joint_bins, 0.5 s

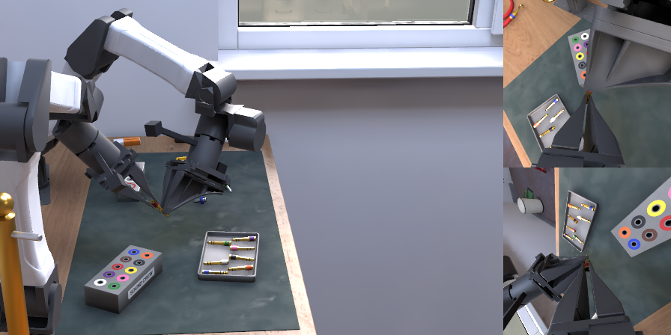R joints 71 -2 117 46 125 -41, 269 -61 120, 63 7 -78, -74 -26 -62, 8. L joints 37 37 74 71 50 60, 294 -52 100, -41 -49 -77, -46 84 -29, 5. Camera 135 -1302 767, 22 88 -43, 97 -24 1

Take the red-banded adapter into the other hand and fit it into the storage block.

128 128 128 128 128 128 10 128 126 131 126 127 130 75
